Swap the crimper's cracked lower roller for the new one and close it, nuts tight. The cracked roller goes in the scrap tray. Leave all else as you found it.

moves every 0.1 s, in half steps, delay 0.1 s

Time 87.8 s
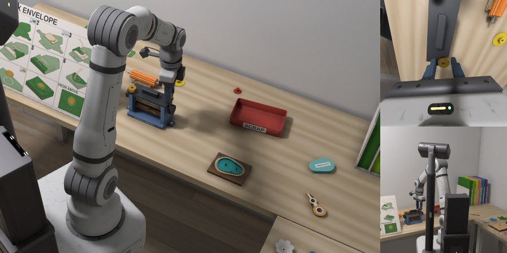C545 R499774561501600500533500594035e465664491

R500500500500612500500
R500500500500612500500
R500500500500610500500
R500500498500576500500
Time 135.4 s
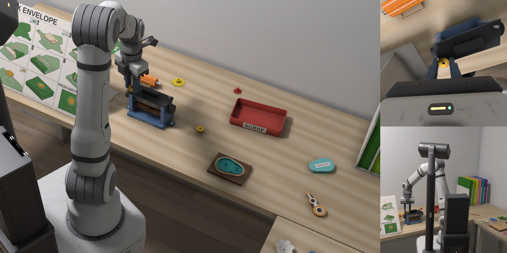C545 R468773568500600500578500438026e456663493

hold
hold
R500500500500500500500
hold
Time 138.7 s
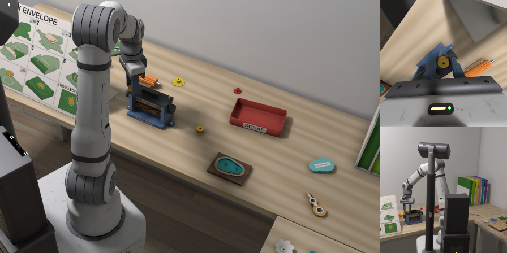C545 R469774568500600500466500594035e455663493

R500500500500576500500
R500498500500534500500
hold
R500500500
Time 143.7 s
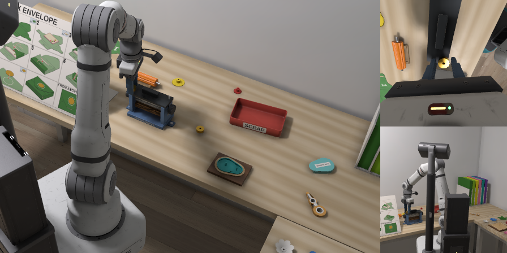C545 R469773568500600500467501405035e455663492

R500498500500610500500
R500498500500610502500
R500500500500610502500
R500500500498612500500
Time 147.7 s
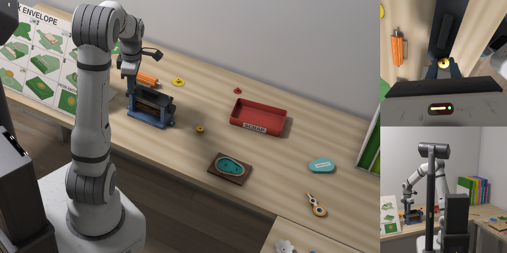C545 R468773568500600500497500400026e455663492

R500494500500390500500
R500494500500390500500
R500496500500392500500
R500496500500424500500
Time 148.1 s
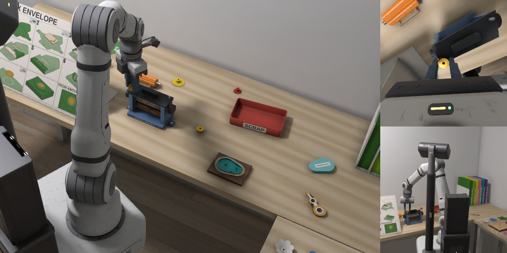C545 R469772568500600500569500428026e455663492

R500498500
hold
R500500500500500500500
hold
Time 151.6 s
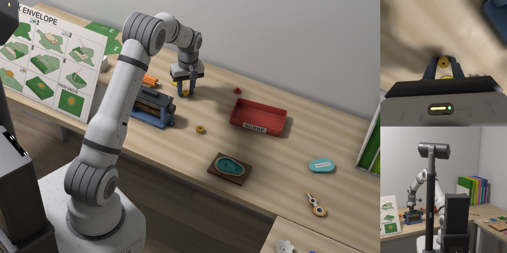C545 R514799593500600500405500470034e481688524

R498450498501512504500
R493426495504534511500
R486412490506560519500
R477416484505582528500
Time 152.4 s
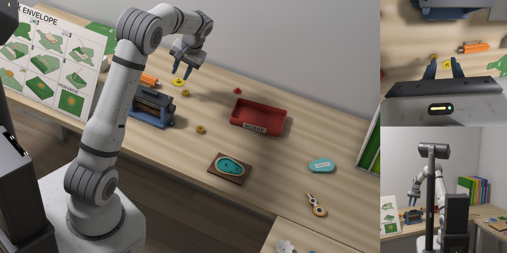C545 R507773588476596513417473549034e479676510

R457466465482592548500
R454472461477590551500
R454478460473588552500
R449482452467586555500
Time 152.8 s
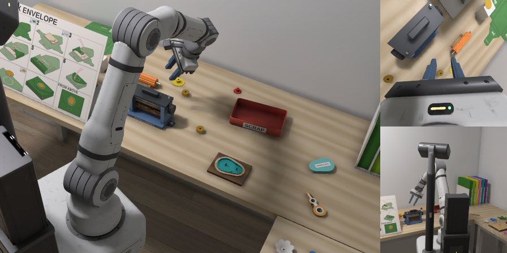C545 R498766581456587523478464591034e478671501

R446488449465580555500
R443496443467568553500
R445508445471552544500
R460524458480530526500
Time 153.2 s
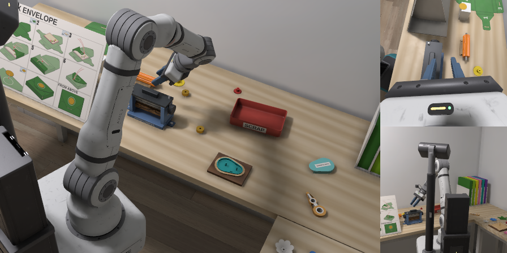C545 R486764570441574532538490592034e476666493

R478534478490514512500
R492538491
R499532496
hold
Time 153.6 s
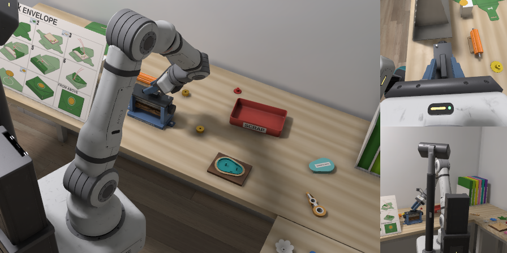C545 R482771565438571534548500588034e476666492

R500504500
hold
hold
R498500500500500500466
hold
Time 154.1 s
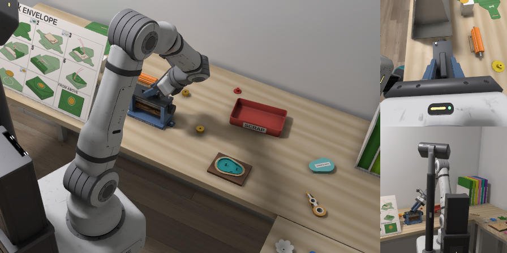C545 R482772565438571534548500588034e477667493

hold
hold
hold
hold
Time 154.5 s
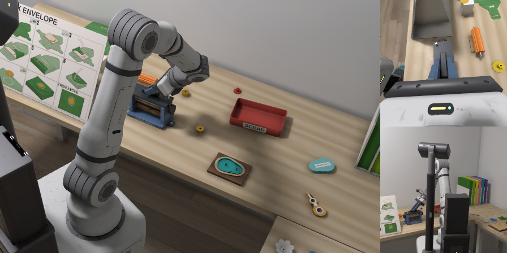C545 R482773565438571534548500588016e477667493

hold
hold
R502492500
R500474498
R501456496
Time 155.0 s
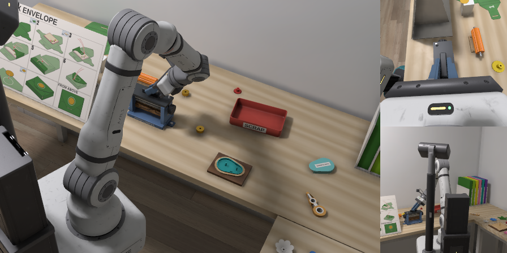C545 R482772565438571533548500588015e477667493

R503444491
R513446479
R527460459
R542480438
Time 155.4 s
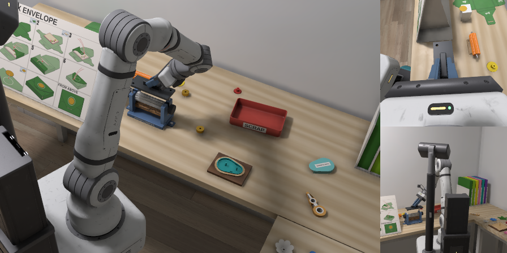C545 R484761562438571534548500588015e473664487

R551504420
R557524410
R559540408
R555552413
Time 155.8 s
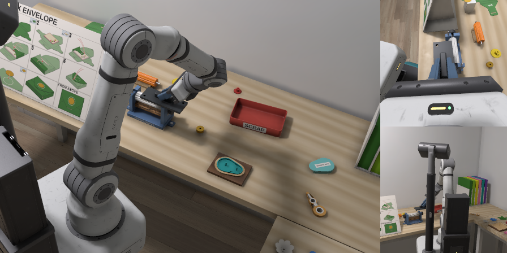C545 R494763546438571534548499588015e475662480

R551566420
R544576429
R535584447
R524582463
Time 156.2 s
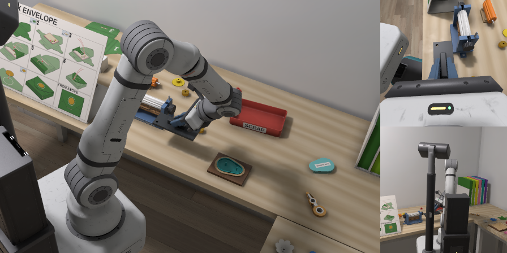C545 R504776530438570534548500588015e485665479

R511568482
R503548491
R500532498
R502520500
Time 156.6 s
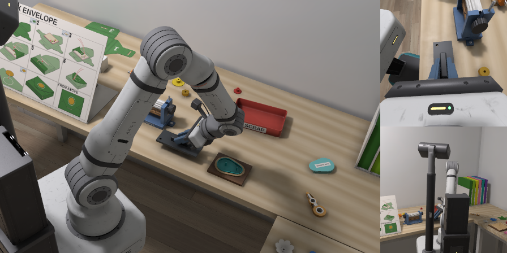C545 R506789527438571534548500588015e496671482

R500510500
R500502500
hold
hold
R500498500500500500531
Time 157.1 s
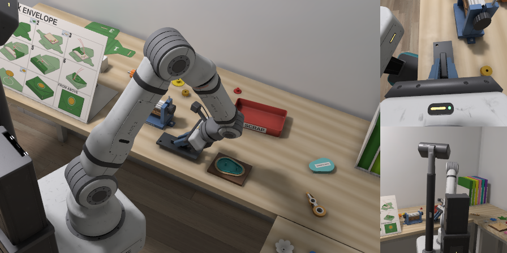C545 R507791527438571534548500588015e497672483

hold
hold
hold
hold
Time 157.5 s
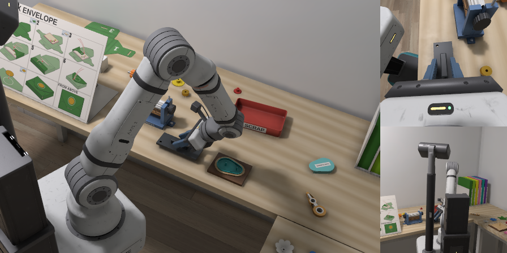C545 R507791527438571534548500588035e497672483

hold
R500492500
R498472500
R494452509
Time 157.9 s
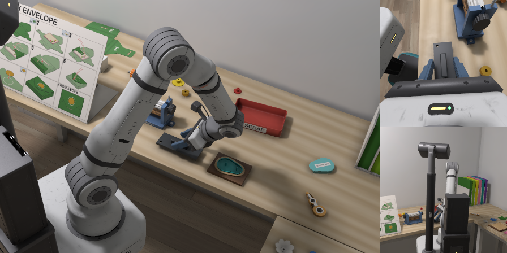C545 R507790527438571534548500588046e497672483

R481436528500500498500
R468432550
R454438569497498496500
R446450581497500496500
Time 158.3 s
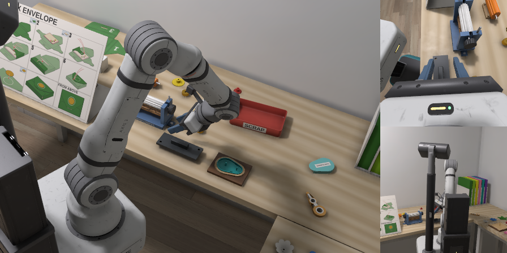C545 R502777534439572533548500588046e487667481

R443460590497500494500
R441470592497500494500
R440482594497500494500
R445498587
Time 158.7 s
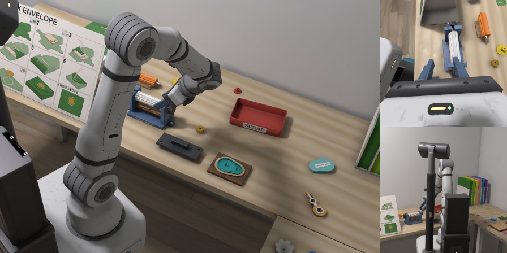C545 R490770552442575531547500588046e476664484

R454516571500502498500
R470534550
R485554527
R496560511
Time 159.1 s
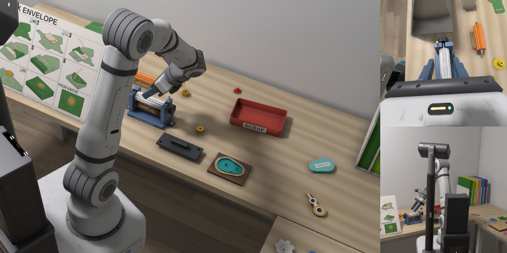C545 R482774565443577530548500588046e474665491

R498554502
R500538500
hold
hold
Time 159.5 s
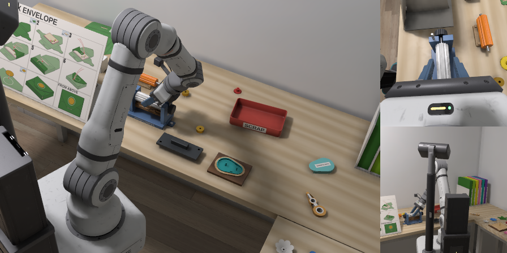C545 R481784566443576531548500588046e478669498

R500500498
hold
R500500500500500498472
hold
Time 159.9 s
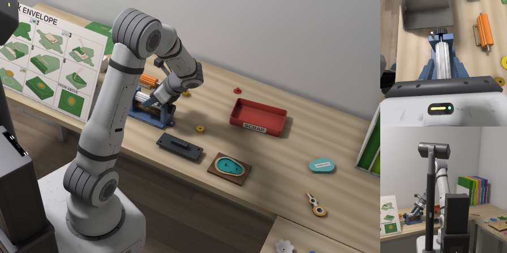C545 R481784566443576531548500588046e478669498

hold
hold
hold
hold
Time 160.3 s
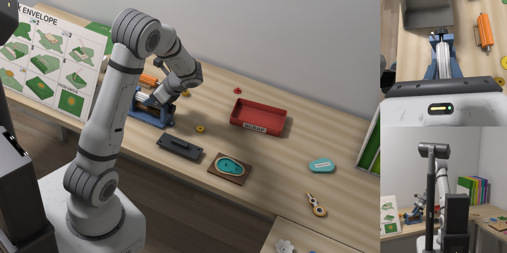C545 R481784566444577530547500588029e478669498

R500492500
R500476500500500500500
R500454498
R500432498
R506422501
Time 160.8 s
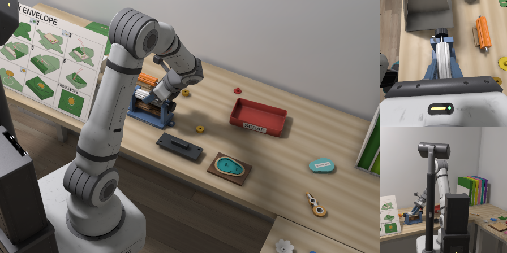C545 R481779566444577530548500588029e476668495

R521430506
R543448513
R569472522
R586498527
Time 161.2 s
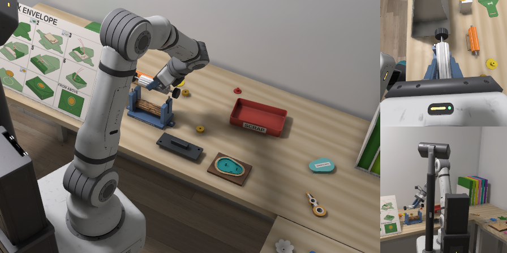C545 R485766567444577530548500588029e473665490

R595528530
R588556527
R571580522
R550592515
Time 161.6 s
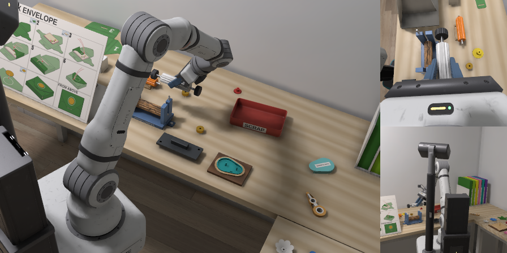C545 R504770573443577530547500588029e486672498

R530594509
R517584505
R507566503
R502546500
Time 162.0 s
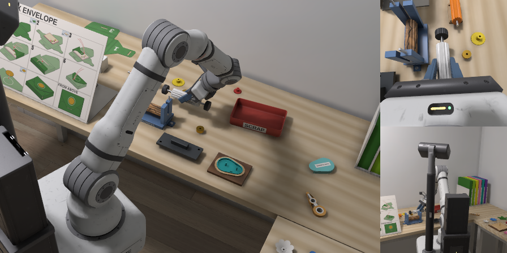C545 R511789575443577530547500588029e496682507

R500530498
R500520498
hold
hold
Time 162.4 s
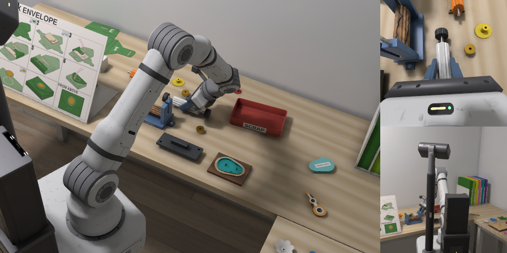C545 R512796575444577530547500588029e499686510

hold
hold
R500500500500500500515
hold
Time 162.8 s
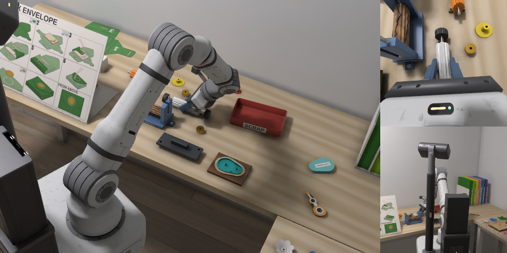C545 R512797575444577530547500588029e499686510

hold
R500498500
hold
R500482500
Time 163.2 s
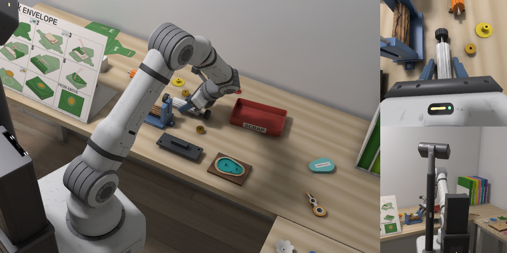C545 R512797575444577530548500588044e499686510

R498460500
R495432497497500494500
R491412494493500485500
R480400489487500474500
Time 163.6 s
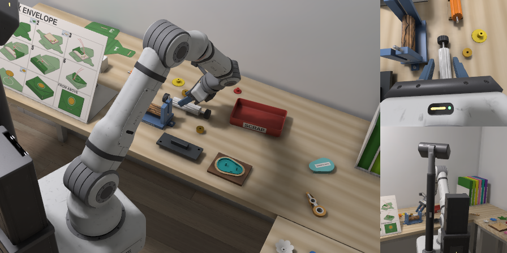C545 R511787575446579529548500588044e496682507

R467402486482500467500
R450414481476500460500
R435428475474500456500
R424452473476500458500
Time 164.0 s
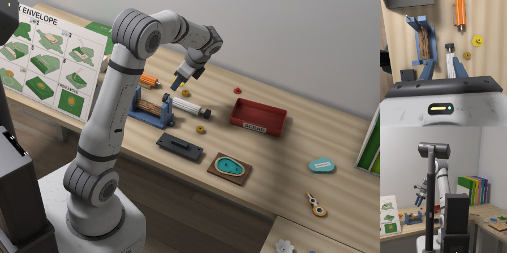C545 R503768571468593518548500588044e478669497

R420476472479500461500
R428508474482500469500
R439534478486500476500
R461568487489500484500
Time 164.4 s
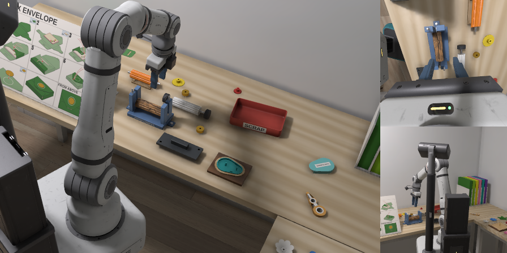C545 R488765566494600504547499588044e462662488

R479590494494500489500
R491596496
R498588498
R500570498
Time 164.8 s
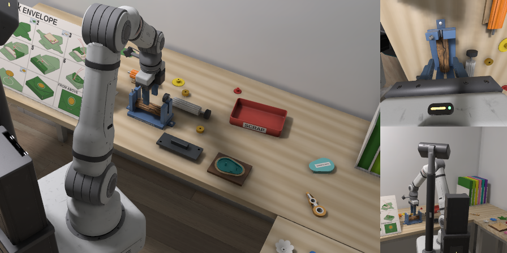C545 R484783564500600500547499588044e461664495

R502550500500500500500
R500526500
hold
hold
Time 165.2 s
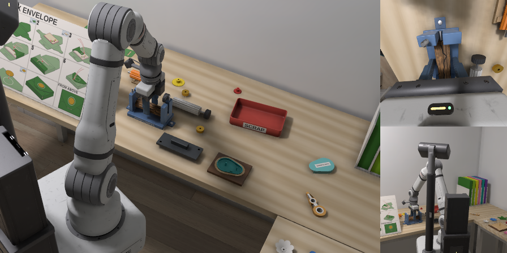C545 R484792564500600500547500588044e463668502

hold
hold
R500500500500500500474
hold
hold
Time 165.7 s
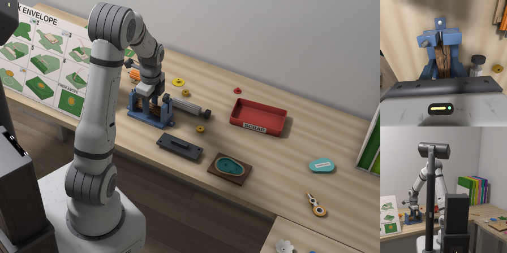C545 R484792564500600500547499588040e463668502

hold
hold
hold
R500498500
R500484498
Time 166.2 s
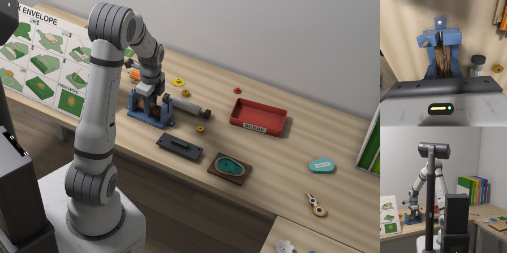C545 R484792564500600500547499588029e463668502

R500464498
R500436500
R500412500
R504396499
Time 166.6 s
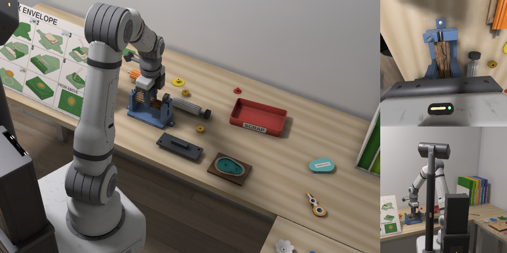C545 R484783564500600500547500588029e462665498

R512392498
R535406500500498500500
R559426500
R585450499500496500500
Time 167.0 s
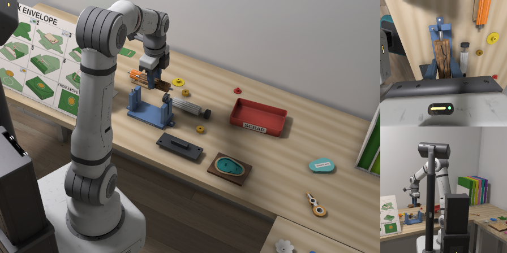C545 R488762564500600501547499588029e460661487

R604470500502496500500
R615490497502496500500
R618504499502494498500
R617516497502494498500
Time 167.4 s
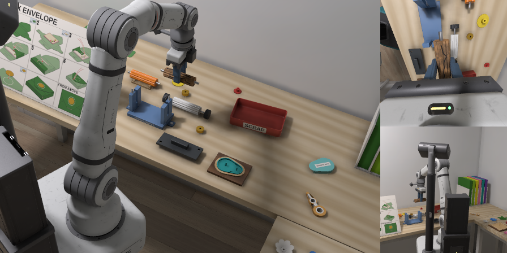C545 R510757564500600502544499590029e466663488

R615522497504494497500
R615526497504494497500
R613530498504492497500
R611536498504492497500
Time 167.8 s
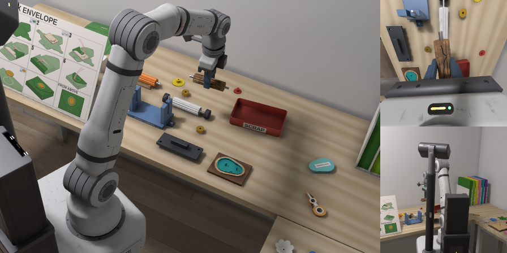C545 R534762563501600504540496592029e477667494

R611540498504494497500
R609544499503496495500
R608548499501496496500
R602554500502496498500
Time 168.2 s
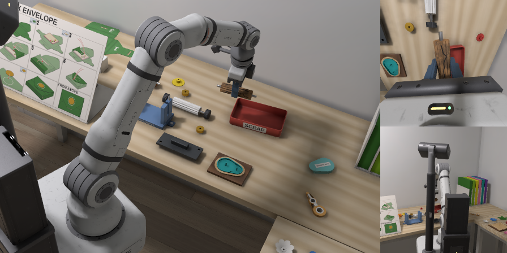C545 R557770563502600506536494593029e491676500

R595560499502496500500
R573560499
R545554500
R520534500
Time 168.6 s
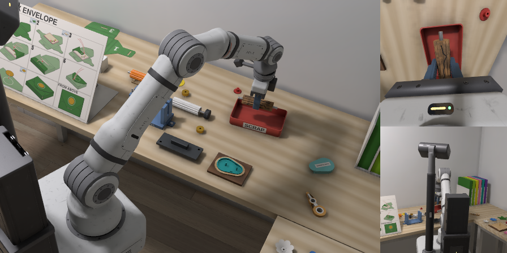C545 R574782563502600506534493594029e506687505

R506514501
hold
hold
hold
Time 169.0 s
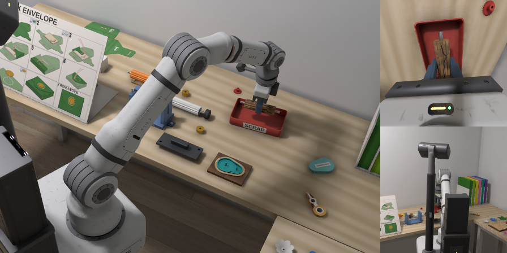C545 R576785563502600507534493594029e508690506

hold
R502518498
R506538497
R506546497
R504540499
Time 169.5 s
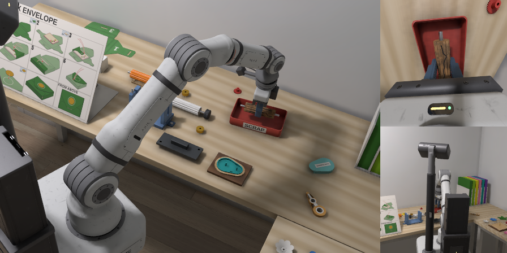C545 R577791563502600506534493594029e509692506

R500530500
R500522500
hold
hold
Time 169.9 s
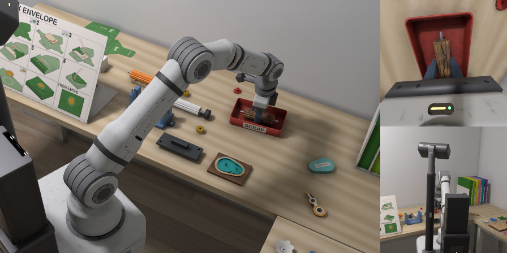C545 R577797563502600507534493594029e511695508

hold
hold
R500500500500500498512
hold
hold
